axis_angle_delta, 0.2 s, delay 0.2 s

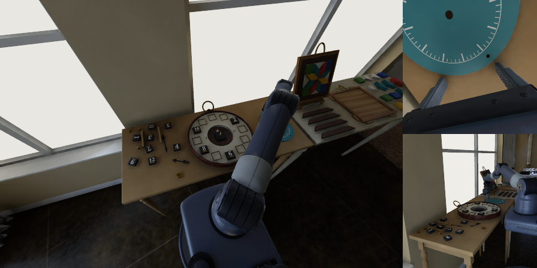R 514 -491 12, 0 0 -100, -1 100 0, 99. Base. Camera 10 130 734, 56 -18 -81, -30 -95 0

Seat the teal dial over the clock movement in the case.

position: -0.6 0.1 -0.1; rotation: 0.86 -0.28 0.43 0.3; gripper: 10.0
base: 0.0 0.0 0.0
